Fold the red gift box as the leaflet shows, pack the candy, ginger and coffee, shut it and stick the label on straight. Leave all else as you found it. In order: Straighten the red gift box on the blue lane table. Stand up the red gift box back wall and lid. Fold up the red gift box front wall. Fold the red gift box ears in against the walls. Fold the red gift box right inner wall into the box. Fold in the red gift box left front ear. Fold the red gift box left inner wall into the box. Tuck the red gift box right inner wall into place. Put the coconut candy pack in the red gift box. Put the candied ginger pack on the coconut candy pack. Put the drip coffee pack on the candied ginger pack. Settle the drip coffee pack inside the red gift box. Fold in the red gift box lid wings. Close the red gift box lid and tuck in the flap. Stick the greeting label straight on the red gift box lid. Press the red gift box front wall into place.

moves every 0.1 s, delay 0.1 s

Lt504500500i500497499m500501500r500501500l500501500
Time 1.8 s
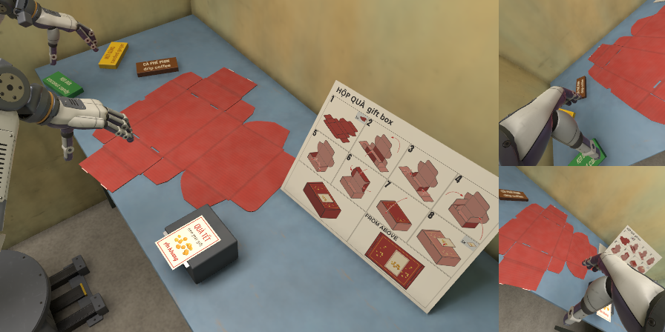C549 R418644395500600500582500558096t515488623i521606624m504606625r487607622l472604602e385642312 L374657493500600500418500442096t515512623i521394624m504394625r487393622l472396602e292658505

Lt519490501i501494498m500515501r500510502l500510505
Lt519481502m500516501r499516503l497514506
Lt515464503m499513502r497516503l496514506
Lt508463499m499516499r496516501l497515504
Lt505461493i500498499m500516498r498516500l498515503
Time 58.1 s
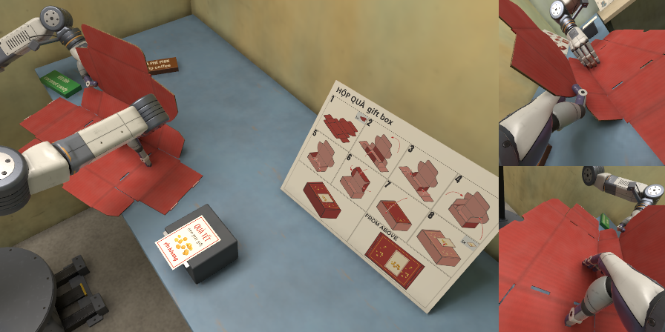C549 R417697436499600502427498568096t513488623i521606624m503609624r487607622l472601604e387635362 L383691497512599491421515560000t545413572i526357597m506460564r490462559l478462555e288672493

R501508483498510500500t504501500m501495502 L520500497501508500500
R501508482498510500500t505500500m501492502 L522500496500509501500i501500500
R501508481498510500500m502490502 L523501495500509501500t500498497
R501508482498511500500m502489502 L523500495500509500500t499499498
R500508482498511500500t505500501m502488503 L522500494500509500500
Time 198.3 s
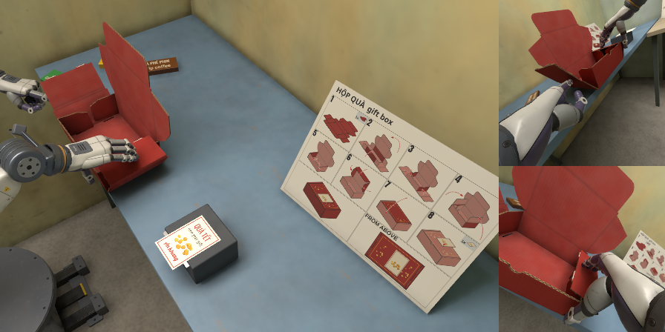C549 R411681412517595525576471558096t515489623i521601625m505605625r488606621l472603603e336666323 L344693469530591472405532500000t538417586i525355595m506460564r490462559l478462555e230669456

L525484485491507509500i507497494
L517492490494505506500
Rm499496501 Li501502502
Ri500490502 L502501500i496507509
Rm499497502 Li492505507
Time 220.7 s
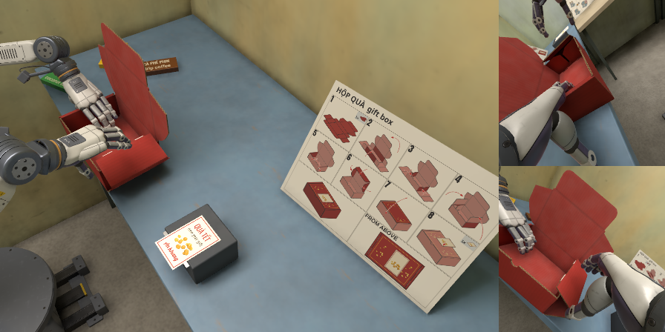C549 R413668406518594529560466573086t515496624i521597625m504596625r487599621l472598606e345658313 L381699468508600497432507573096t515537607i521370607m504370608r487369605l469375584e283657489

hold
hold
R509499496503487497500t500511500i500488500m500488500r500487500l500490504
R517497493505475493500e519473472
R525501491507470493500t500511500i500489500m500488500r500488500l501490503e522477485
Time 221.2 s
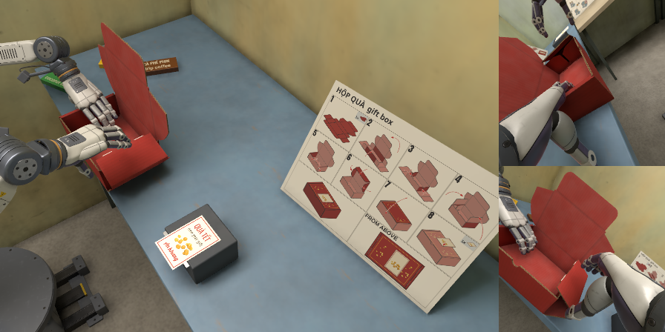C549 R413667406518594530555465576083t515498625i521595625m504596625r487596621l472597606e346656311 L381699468508600497432508573096t515537607i521370607m504370608r487369605l469375584e283657489

R527508497508470496500t500504500i500498500m500499500e520491508
R527514501512471497500t500499500i500499500m500499500l500499500e518502525 Ll501500500
R526519503516474497500t500506500i500496500m500498500
R520528504518480497500t501518498i500490499m500493499
R513534506516487498500t500500499i501500500m500499500l500499500
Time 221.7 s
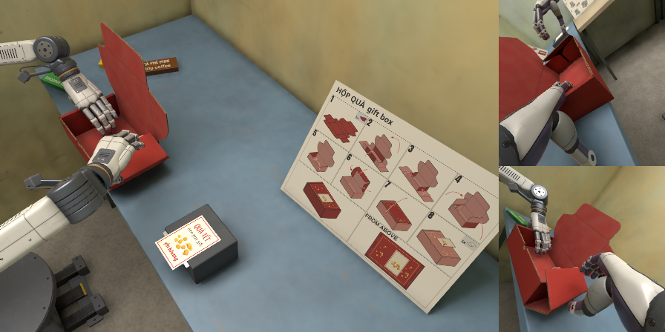C549 R424671405505585552511448584063t515507625i521585625m504586625r487585621l472587609e356652314 L381699468508600497432508573096t515537607i521370607m504370608r487369605l469375583e283657489

R503529512511490499500t500496500i500503500
R495514519504492500500
R491503523500492500500m500501500
R490500524499492500500
R490500524499492500500
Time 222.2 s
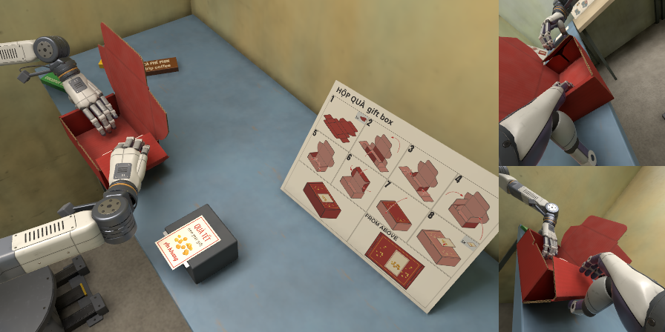C549 R424679411496575566495434575061t515509624i521584625m504585625r487585621l472586609e358655328 L381699468508600497432508573096t515537607i521370607m504370608r487369605l469375583e283657489

R490499524499491500500t500501500
R491503520495487499500
R494508514489481498500
R496513509484478496500t500502500
R497514507482478494500t501502500
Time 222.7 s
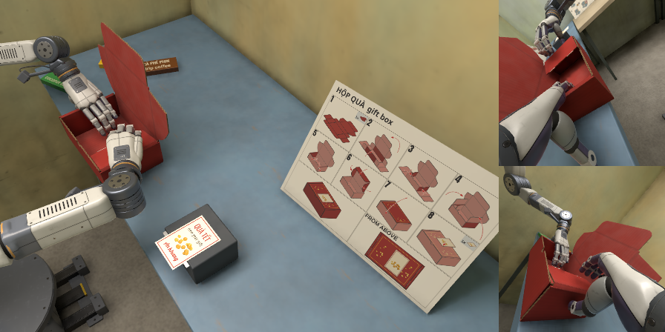C549 R418680420484580558478440577062t514508624i521584625m504584625r487585621l472586609e365651336 L381699468508600497432508573096t515537607i521370607m504370608r487369605l469375583e283657489

R496514506481480492500
R495513505482482490500t501502500
R496514505482487489500t501502500
R497513505483492489500
R499509505488497492500t501502500 Ll501500499
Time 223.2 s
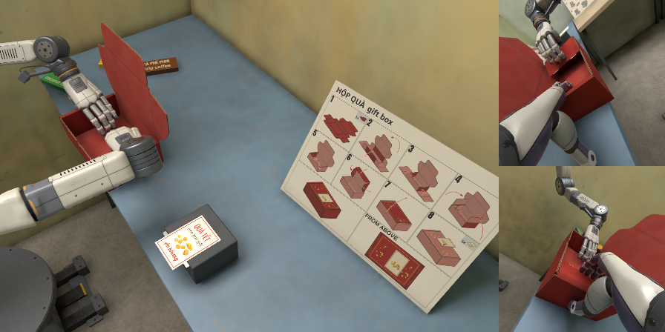C549 R415687421483595525446470578061t515509624i521584625m504585625r487585621l472586609e375641347 L381699468508600497432507573096t515537607i521370607m504370608r487369605l469375584e283657489

R501505503494499496500
Ll500499499
Rt500502500 Ll500499498
hold
hold
Rt500502500
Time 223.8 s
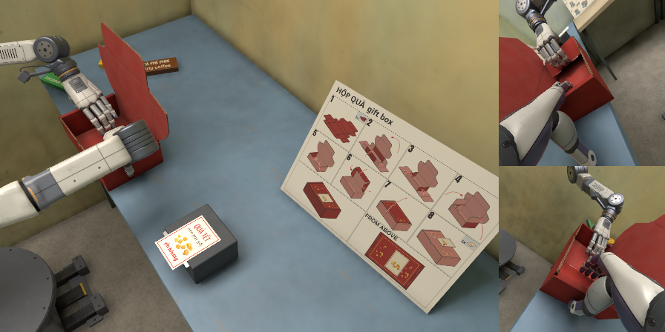C549 R415689421490599514441483579061t515509624i521584625m504585625r487585621l472586609e375640347 L381699468508600497432507573096t515537607i521370607m504370608r487369605l470376584e283657489

R501502503 Ll500499498
Ll500499497
Ll500498497
Ll500498496
Ll499497495
Rt500503500 Ll499497495
R502503502t500501500i500495500m500495500r500495500l500496500 Ll499497495
R503505503499500500500
R505507503498499499500i500495500m500495500r500495500l500496500 Ll499498496
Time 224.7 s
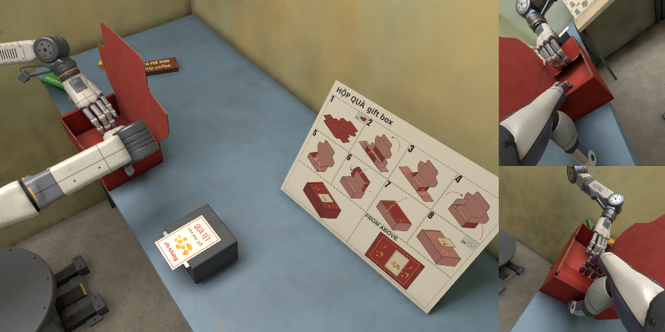C549 R415689421490599514441483579060t515508624i521582625m504583625r487582621l472584609e375640348 L381699468508600497432508573096t515537607i521370607m504370608r487369605l469374581e283657489

R507508503498499499500t500501500i500495500m500500501r500495500l500496500
R507508503498499499500t500503500i500499500m500499500r500495500l500495500
R508508503498499499500t500508500i500497500m500499500
R507508503497499498500t500509500i500497500m500497499r500497500l500497500
R507508503t500508500i500496500m500497500r500499500l500497500
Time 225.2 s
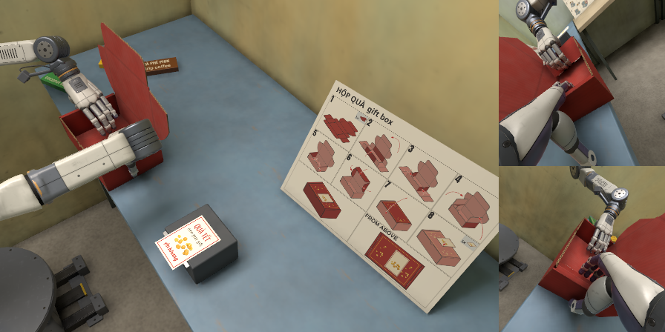C549 R417692422492599511440487579052t515513624i521578625m504580625r487576621l472578609e376639351 L381699468508600497431507572096t515537607i521370607m504370608r487369605l469373580e283657489

R507508503498500499500t500507500i500495500m500496500l500496500
R506507501t500507499i500494499m500496500r500499500l500496500 Ll500499497
R505505500t500509499i500493499m500495499l500496500
R504504499t500509498i500493499m500495499l500496500
R504504499t500510498i500493499m500495499r500499500
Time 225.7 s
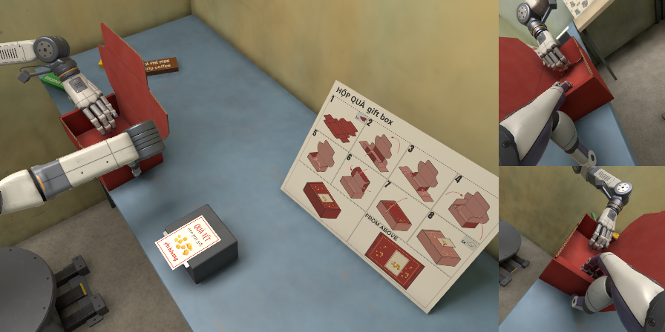C549 R419694422494599508439489579038t516521624i521572625m504574625r487574621l472572609e377637354 L381699468508600497431507572096t515537607i521370607m504370608r487369605l469373580e283657489

R504505499t500510498i500493499m500496500r500498500l500497500
R504504499t500510499i500493499m500496500 Ll500499498
R504503499t500510499i500493499m500496500l500497500
R504503499t500510499i500493499m500496500r500498500l500497500
R504503499t500511497i499492498m500495499l500496500
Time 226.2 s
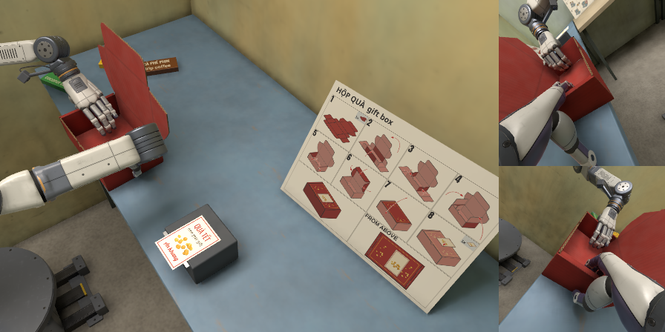C549 R420694420494599508439489579022t516529623i521565624m504567624r487572621l472568609e377637354 L381699468508600497431508572096t515537607i521370607m504370608r487369605l469373581e283657489

R504502499t500511497i499491498m500495499r500498500l500496500
R503502500t500512497i499492498m500495499r500498500l500496500
Rt501511497i500493499r500498500
Rt501512497i500493499m500497500r500498500l500497500
Rt501513496i500493498m500497500r500497500l500497500
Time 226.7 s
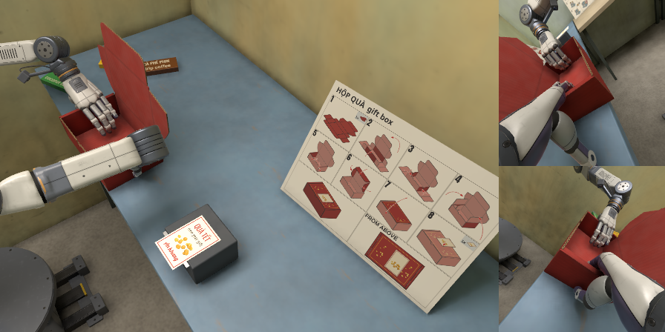C549 R421695419494599508439489579008t516536622i520557623m504560623r487569621l472563609e377636354 L381699468508600497431508572096t515537607i521370607m504370608r487369605l469373581e283657489

Rt501515495i500492498m500496500l500497500
R500498504496500497500t501516494i500491497m500496499r500497499l500497500
R499494506492500494500t501518493i500490496m500496499r500497499l500497500
R498490507489500491500t502520492i499489495m500495498l501497500
R497489507488499491500t502521491i499488495e504495495
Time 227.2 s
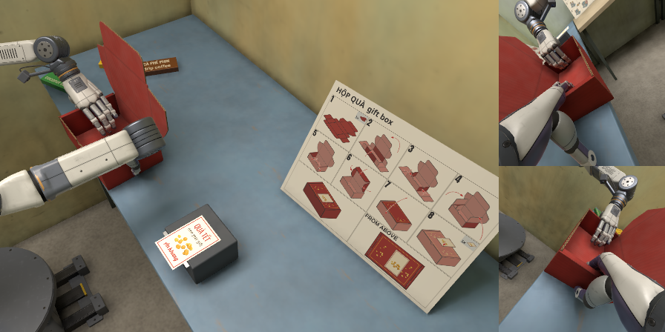C549 R421693419499600502439498579005t516536622i521555624m504557623r487565621l472558610e377637352 L381699468508600497431508572096t515537607i521370607m504370608r487369605l469373581e283657489

R498489507488499491500t502523491m500495499r501498500e505493497
R498490507488500491500t502525490i500488496l500498500
R499495506491500494500t503527488i499487495m501494498
R500503505496500497500t503529487i499486494m501493497r500498500l500498500
R501508503t503530486i499485494m501492497l500498500
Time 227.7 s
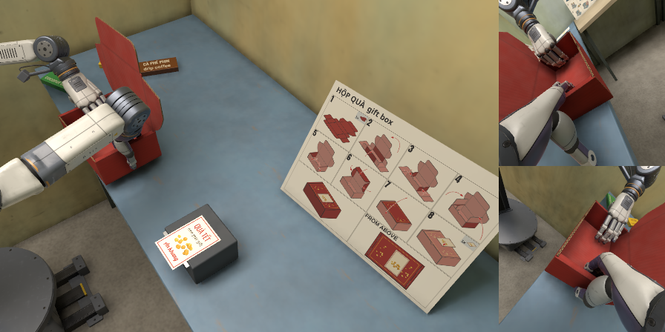C549 R420689420513598484440521577005t515536623i520555624m504556624r488563620l472556610e379634351 L381699468508600496431509572096t515537607i521370607m504370608r487369605l469373581e282657489

R501508502t503531485i500484494r500498500
R502506502t503532484i499484493r500498500
R502506501t503533483m500492496r500498500l501498499 Ll500499497
R503507500
R504507500t504534483r500498500
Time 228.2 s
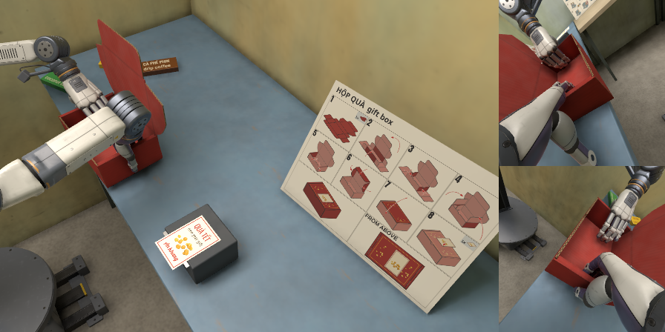C549 R420691420513598484440521577004t515536623i520554624m505555624r488560620l473554609e379635352 L381699468508600496431508572096t515537607i521370607m504370608r487369605l469373581e282657489

R504506500503500503500 Ll500498497
R504505499507500506500
R504505499510500508500r500498500l500499500
R504505499511500509500 Ll500499498
R504504500512501510500 Ll500500499
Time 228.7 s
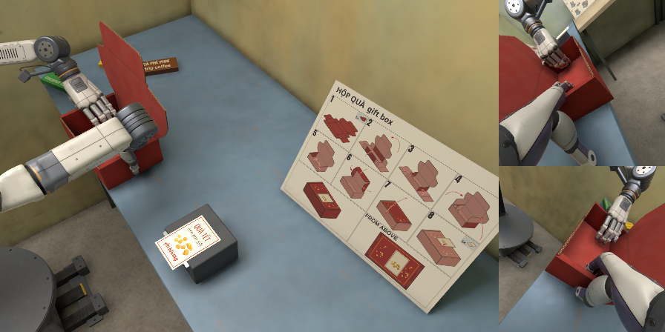C549 R421693419505600494439508578004t515537623i519555624m504556624r488557621l472555610e378636352 L381699468507600496431507572096t515537607i521370607m504370608r487369605l468372579e283657489

R503504500512501510500t504532483i500483492m500491495r500498499l501497499 Ll501500499
R502504501509501507500
R502503502
hold
Rt505532484i503483492l502494498
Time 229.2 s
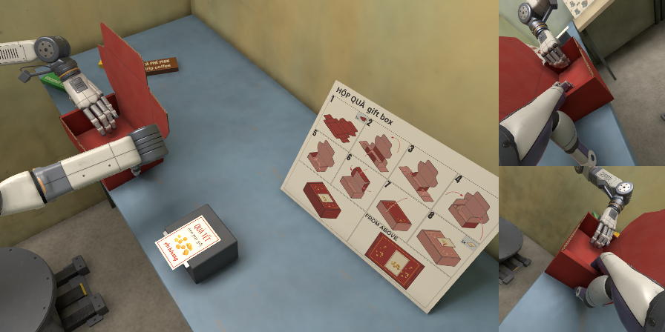C549 R421694419494599508439490578004t514537623i516555624m503555624r488557620l471557610e378636353 L381699468507600497432507573096t515537607i521370607m504370608r487369605l469373581e283657489

hold
R502501502502501500500t503522491i503487495m501494497r500499500l501496499
R503499501510500498500t501505498i501497499m500499499l500499500 Ll500498497
R504497500517500495500t500499500i499502500m500502500r500502500l500502500
R503497499520500492500t500497500i498504500m500504500r500504500l500502500 Ll500499497
R503497499520499491500t499495500i499506500m500506500r500505500l501507499 Ll501500499
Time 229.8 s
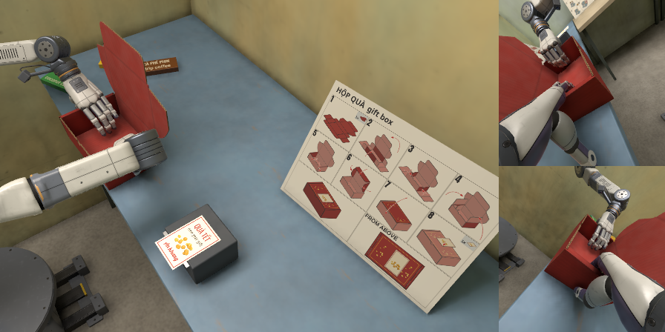C549 R421693420497598519438483576007t515535623i517555625m503556624r488557621l471558611e376639349 L381699468507600497431507572096t515537607i521370607m504370608r487369605l468372580e283657489

R503499499519498491500t499495500i501506500m500506500r500505501l501509499
R504500500518498491500t500496501i503504501m500504501l501508498
R503501500516498490500t500499501i503503501l501504499
R503502500515498489500t501500501l500500499
R502503500514498488500i503500500m501500500l500498500
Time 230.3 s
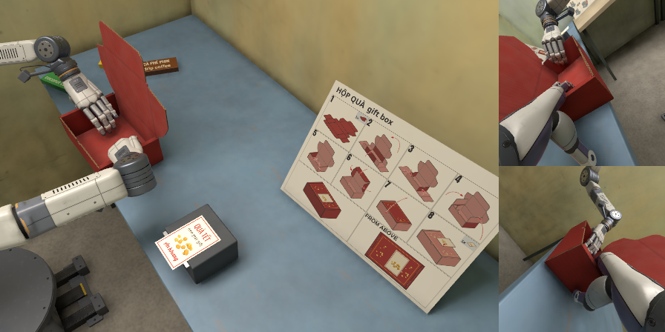C549 R422691420511587549432471567021t514529624i519564626m503564625r488564622l473568609e370646340 L381699468507600496431508572096t515537607i521370607m504370608r487369605l469374582e283657489

R502503501511499490500 Ll500498497
R502503501506500494500i503498499
R502503501m500499500
R502507501
R502511501500499500500 Ll501500499
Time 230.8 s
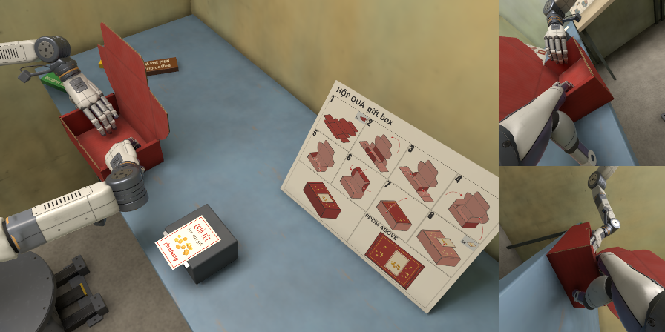C549 R423691421522576562427471562021t515530624i522566626m504565625r488564622l473567609e365651337 L381699468507600497431507573096t515537607i521370607m504370608r487369605l468373580e283657489

R501513501i500497500
R501515500 Ll501500500
R502517499i499496500 Ll501500499
R502518499 Ll501500499
R503517498i499497499 Ll501500499
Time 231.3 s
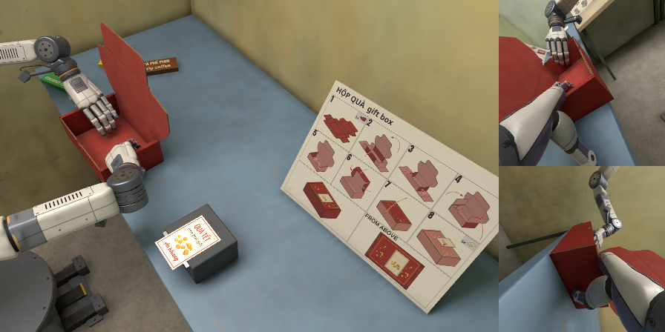C549 R423693421522575562427471561020t515529625i523564626m504564626r488564622l473567609e365651338 L381699468506600497432507573096t515537607i521370607m504370608r487369605l469373581e284657489

Rt500501500 Ll500499497
Ri499498499
R503515498 Ll500498496
Rm500497500r500498500l500498500 Ll500498496
R503513498i500499500m500495500r500495500l500495500
R503509498i500500501m500495500
R503506498t501510498i500496499m500497499r500496500l500495500e501498497
